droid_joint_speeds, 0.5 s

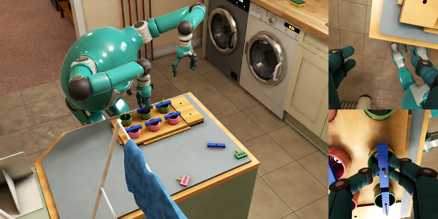R joints 134 79 -87 130 114 -81 -72, 378 -155 95, -7 6 -100, -86 50 9, 11, tips 0 -14 145, 12 14 146, -12 14 147. L joints 130 71 -72 119 -67 95 -34, 420 139 154, 0 -1 -100, -39 -92 1, 91, tips 0 54 146, 12 -54 147, -12 -54 147. Torso joints 339. Base. Camera 1183 -1200 1120, -43 65 -62, 84 54 -2

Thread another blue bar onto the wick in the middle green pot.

[0.00, -0.01, -0.05, 0.01, -0.03, 0.04, 0.00, 1.00, 0.000, 0.000, 0.000, 0.000, 0.000, 0.000, 0.000, -0.003, -0.002, 0.00, 0.00, 0.00, 0.00, 0.00, 0.00, 0.00, 0.27, 0.000, 0.000, 0.000, 0.000, 0.000, 0.000, 0.000, 0.000, 0.000, 0.000, 0.000, 0.000, 0.000]
